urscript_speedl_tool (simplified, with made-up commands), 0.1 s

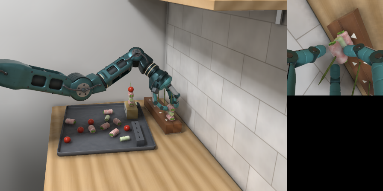R 118 471 1170, 43 90 7, -65 26 71, 35, tips 0 -27 152, 22 13 152, -22 13 152. Base. Camera 587, 0 35 94, 100 -1 0

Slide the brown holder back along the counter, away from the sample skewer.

speedl(in_tool([0.000, 0.000, 0.000, 0.00, 0.00, 0.00]), a=5)
rq_move(180)
set_thumb([0.000, 0.000, 0.000])
set_index([0.000, 0.000, 0.000])
set_middle([0.000, 0.000, 0.000])
set_base([0.000, 0.000, 0.00])
